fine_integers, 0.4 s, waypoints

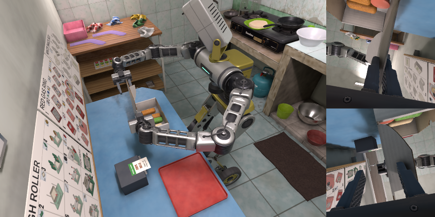R 532 -150 155, 2 94 -34, -100 2 0, 53. L 524 75 154, -3 -94 -34, 100 -4 0, 7. Base. Camera 598 783 832, -20 -70 -68, -93 36 -9
53153,-15039,15516,-14452,14749,10108,5266,52389,7488,15398,14935,14396,-10441,654,0,0,0

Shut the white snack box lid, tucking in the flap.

51040,-12086,15381,-14551,14733,10145,5326,52600,7514,15400,14715,14554,-10325,38,-4,4,0
